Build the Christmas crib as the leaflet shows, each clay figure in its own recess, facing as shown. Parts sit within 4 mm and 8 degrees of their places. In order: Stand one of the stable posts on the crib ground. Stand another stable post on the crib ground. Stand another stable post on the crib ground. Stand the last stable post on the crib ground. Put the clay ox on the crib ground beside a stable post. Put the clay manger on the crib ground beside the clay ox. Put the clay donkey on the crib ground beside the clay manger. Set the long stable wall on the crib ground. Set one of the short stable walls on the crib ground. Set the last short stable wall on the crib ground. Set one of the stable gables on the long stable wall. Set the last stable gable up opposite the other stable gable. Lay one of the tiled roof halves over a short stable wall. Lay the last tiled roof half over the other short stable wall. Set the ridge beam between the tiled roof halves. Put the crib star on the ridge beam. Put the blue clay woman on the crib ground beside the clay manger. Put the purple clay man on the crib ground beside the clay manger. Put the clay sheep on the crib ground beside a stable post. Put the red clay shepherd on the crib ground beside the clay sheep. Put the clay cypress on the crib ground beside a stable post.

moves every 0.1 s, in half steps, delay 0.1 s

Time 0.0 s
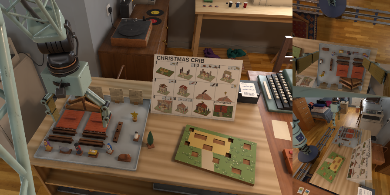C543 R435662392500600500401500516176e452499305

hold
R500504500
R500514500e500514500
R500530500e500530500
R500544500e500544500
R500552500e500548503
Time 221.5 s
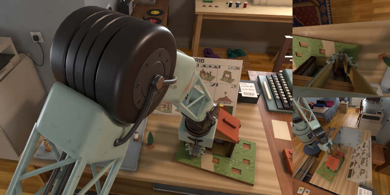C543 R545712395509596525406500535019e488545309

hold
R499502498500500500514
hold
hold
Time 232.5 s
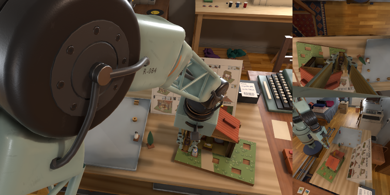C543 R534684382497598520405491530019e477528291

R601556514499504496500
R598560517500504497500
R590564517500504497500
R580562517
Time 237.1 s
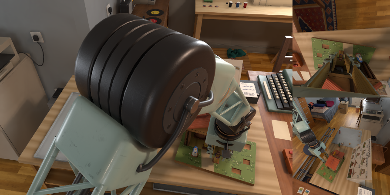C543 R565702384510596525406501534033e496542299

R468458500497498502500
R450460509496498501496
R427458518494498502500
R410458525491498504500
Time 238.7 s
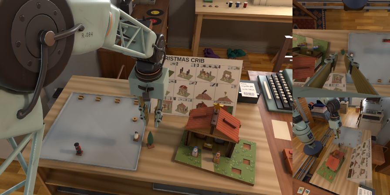C543 R497676407503600504404502527029e457532309

R442560543496498505500
R454572535498500504500
R469580522
R483580514
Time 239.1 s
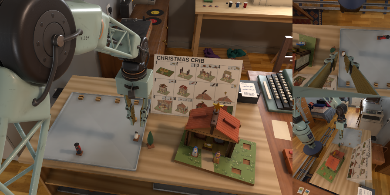C543 R483690417500600498403501525029e453542324

R493568507
R497550502
R500526500
hold
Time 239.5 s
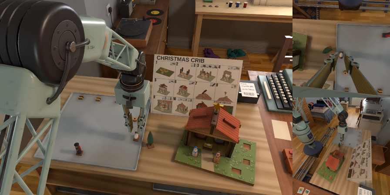C543 R481702418499600499403500525029e454546328

hold
R500500500
hold
R498510501500498500500
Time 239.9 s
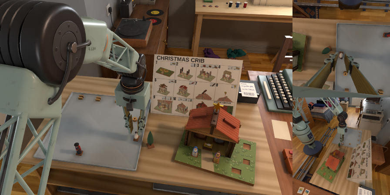C543 R481703418499600500403499525029e454547329

R498522501
R500536503
R500542500502500499500
R500536500
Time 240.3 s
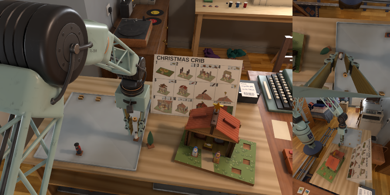C543 R481707418499600499403499524029e455549331

R500526500
R494514502
R488506504
R483498504
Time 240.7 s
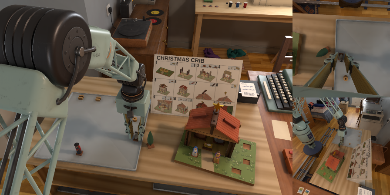C543 R480713418500600500403500525029e455551333

R483498504
R482500503
R485502503
R496502501
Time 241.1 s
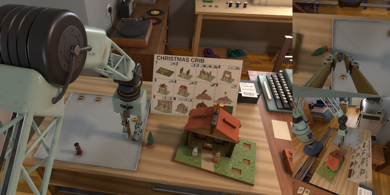C543 R477712419500600500403500525029e453551333

R507502500
R510500497
hold
hold
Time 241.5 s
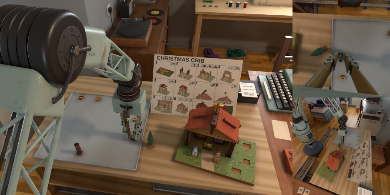C543 R478713419500600500403500524029e453551333

hold
R502504499500506500500
R502508499500510500500
R502512499499510498500
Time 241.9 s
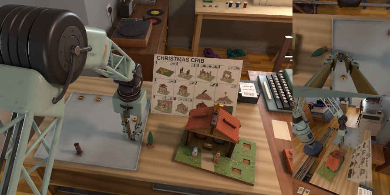C543 R478713419500600500404500528029e454551333

R500514500
R500510500
hold
hold
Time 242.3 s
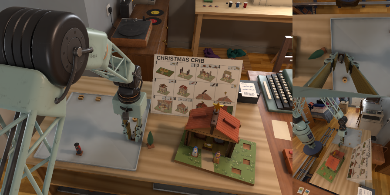C543 R478715419500600500405500530029e454552334

R500498500501500502471
R500500500
R500500500500500500500
hold
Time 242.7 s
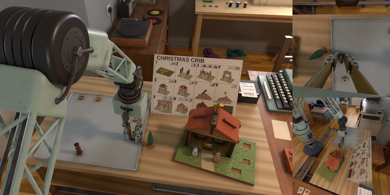C543 R478715419500600500405500530022e454552334

hold
hold
R500496500
R500488500
R500478500
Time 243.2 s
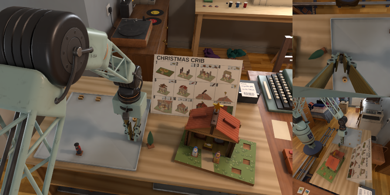C543 R478715419500600500405500530015e454552334

R500468500
R500468500
R500472500
R500484500
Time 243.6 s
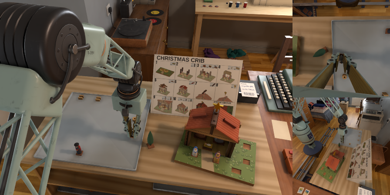C543 R478709419500600500405500530015e453549331

hold
hold
hold
hold
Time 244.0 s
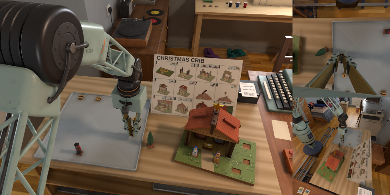C543 R478707419500600500405500530015e453548331

R502482499
R503460498500498500500
R508438494500494500500
R514430488500490500500
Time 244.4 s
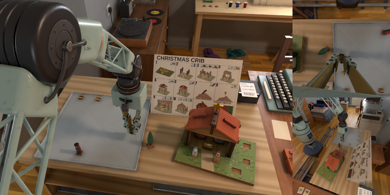C543 R478702419500600500404500529015e452546329

R524426478500482500500
R533428467499476498500
R548440457499472498500
R557452445499470498500
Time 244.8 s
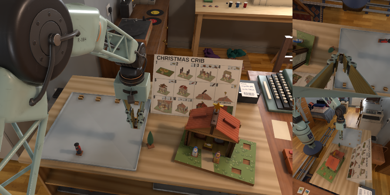C543 R484687413501600501401501515015e453539320

R568466433500466497500
R573480426499464496500
R575494420498462494500
R575506420498462494500
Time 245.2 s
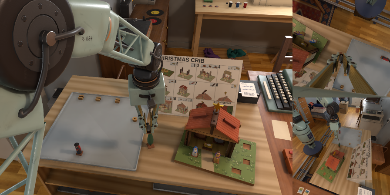C543 R498681400502600503400502490015e457531308

R577516419498464494500
R578522420498464494500
R577530426498462494500
R581536431498462494500
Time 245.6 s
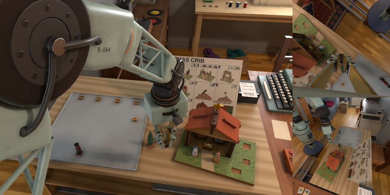C543 R516685381504600505408505461015e466527297

R585540437498464494500
R590540446497464492500
R596538459497462492500
R602536472497462492500
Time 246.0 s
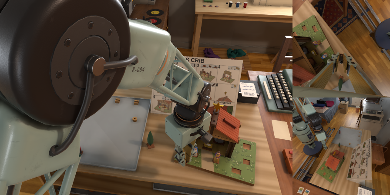C543 R532693371505600505420507440015e474529295

R609534484497464492500
R610530496499464491500
R610526503499462491500
R610524510500462490500
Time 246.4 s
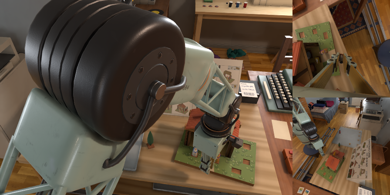C543 R556699368507600506442508419015e491538297

R609524516500466490500
R604520519500470490500
R593520520501476492500
R578520521501484494500
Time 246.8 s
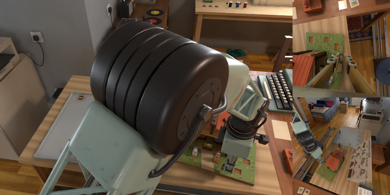C543 R575703371508599506460509409015e501545299

R555518515
R536516513501498494500
R519518506
R506518505502500496500
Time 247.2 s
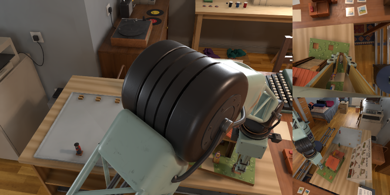C543 R586708373510599507466510407015e509553302

R501512502
hold
hold
hold
R500506500498500501500
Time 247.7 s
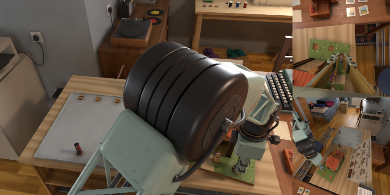C543 R586709374511599508466511407015e509554303

R498510501
R500514503498500501500
R500512500
R500510500
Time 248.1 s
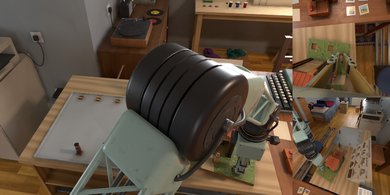C543 R586711374510599507465510407015e510555304

R499506498
R496502498
R496502498
R497502500498500504500
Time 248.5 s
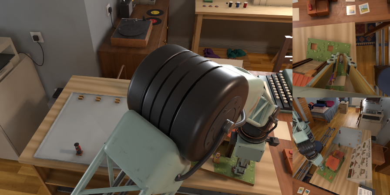C543 R586712374510599507465510407015e510555304

R501504502493500507500
R504504502489500513500
R505508504489500515500
R505508504492500513500
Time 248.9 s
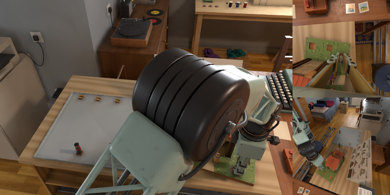C543 R586713374504600501465503406015e514561307

hold
R500502500
hold
hold
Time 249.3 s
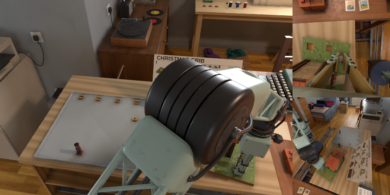C543 R587713374499600499465499406015e515564308

R500502500500500500514
hold
hold
hold
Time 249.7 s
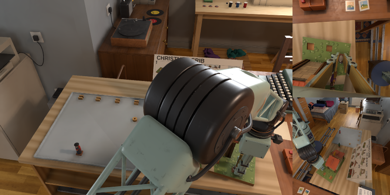C543 R586714374500600499465499406023e515563308

hold
hold
R500492500
R500476500
R500462500
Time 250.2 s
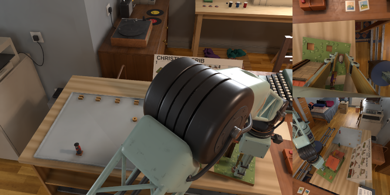C543 R586712374500600499465499406029e514562307

R502458496
R499464488
R492468479498502501500
R478472472498504501510
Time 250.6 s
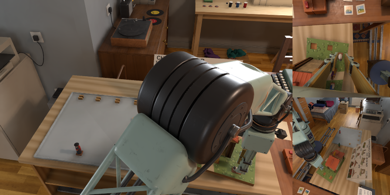C543 R586705373500600499465499406029e513559305

R460478472500506500500
R441478478500510500500
R417480490498516501500
R401482502498522501500
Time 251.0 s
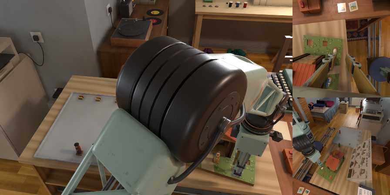C543 R577700368500600500460500409039e507551301

R388482508498526501500
R386482515498526501500
R386484519500526503500
R387486521498526504500
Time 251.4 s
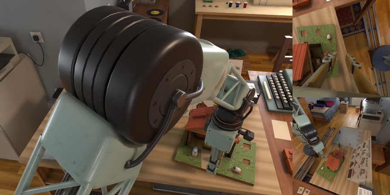C543 R554697369502600500444501417039e493541299

R386488522498528504500
R386488526500528503500
R386488526500528503500
R386488526501526504500
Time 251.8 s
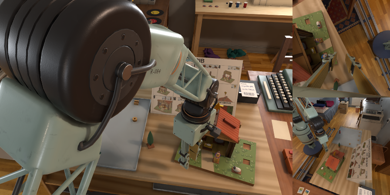C543 R531694374502600500428501430039e479534300

R388492528501526504500
R388490528501526504500
R388492528501526504500
R386490529501528504500
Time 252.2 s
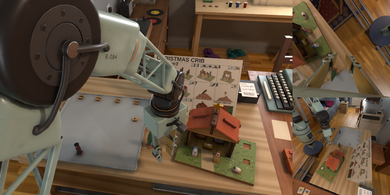C543 R508692379502600500417501445039e466530301

R385490528501528504500
R386492529500526503500
R387494531500526503500
R387492531501526504500
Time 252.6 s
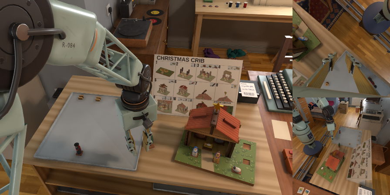C543 R485690385502600499407502462039e454527303

R388492528501528504500
R388494528501528504500
R386496529501526504500
R386496529501522504500
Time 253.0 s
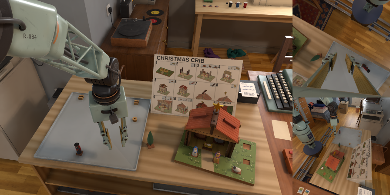C543 R458689391502600499401502484039e439526305

R386496529501518504500
R388500528501514504500
R389504527
R395506525
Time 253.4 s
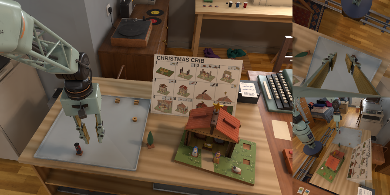C543 R438688396502600499400502494039e430526307

R407508521502500503500
R430510515
R454514511501500504500
R476520507
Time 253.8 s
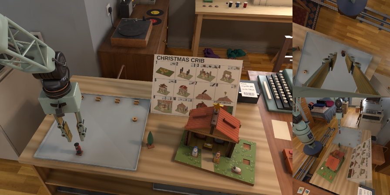C543 R421690399502600500400502494039e421528310

R491526504
R498522501
hold
R500502500
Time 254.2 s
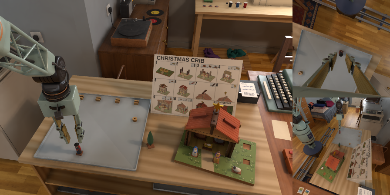C543 R419694400500600499400500494039e420530313

R500500500
hold
hold
R501514502
R504532502
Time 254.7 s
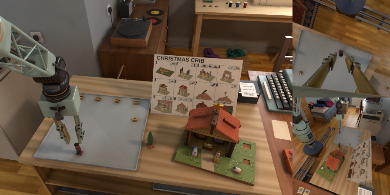C543 R419695400500600500400500494039e420530314

R504552502
R502562499
R500566500503498500500
R500564500
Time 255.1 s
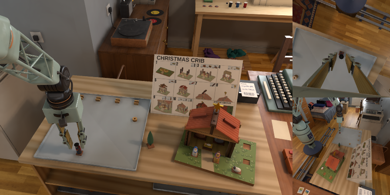C543 R419705400500600499400500494039e420534319

R500546500
R500528500
R500514500
R500508500
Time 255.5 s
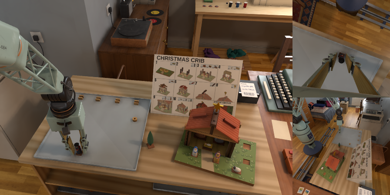C543 R419714400500600500400500493039e420538325

hold
hold
R499500498500500500460
hold
hold
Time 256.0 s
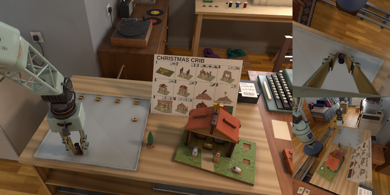C543 R419715400500600500400500493039e420539325

hold
hold
hold
hold
hold
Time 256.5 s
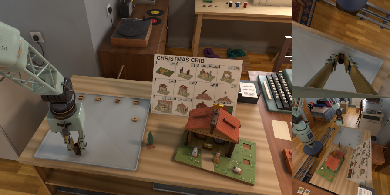C543 R419715400500600500400500493020e420539325

hold
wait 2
R500492500
R500484500
R500472500
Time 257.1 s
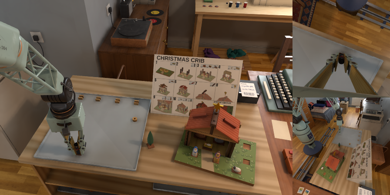C543 R419713400500600501400500493019e420538324

R500466500
R500468500
R501478502
R501490502
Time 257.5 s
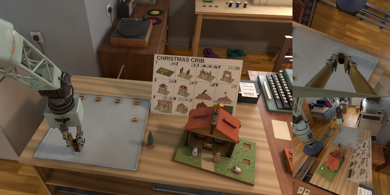C543 R419708400500600501400500493019e420535321

hold
hold
hold
R503490498
R509480496
